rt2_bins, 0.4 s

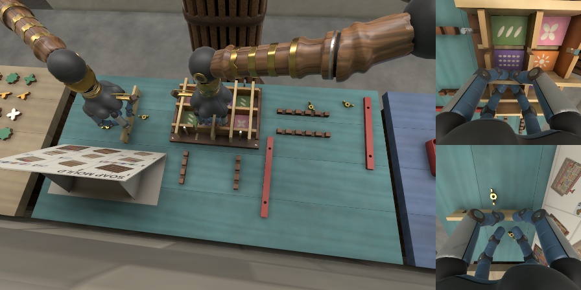R 487 -322 900, 0 0 -100, 71 -70 0, 31, tips 0 -25 179, 26 0 179, 0 25 179, -26 1 178. L 454 18 895, -1 -1 -100, -70 -72 1, 12, tips 0 15 177, 15 1 178, -2 -16 178, -17 -2 177. Base. Camera 804 115 1604, -32 -9 -94, -11 99 -6

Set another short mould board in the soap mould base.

0 128 128 128 128 128 128 214 128 128 128 128 128 128 128 128 128 128 128 128 128 128 142 128 128 128 255 128 128 128 128 128 128 128 128 128 128 128 128 128 128 128
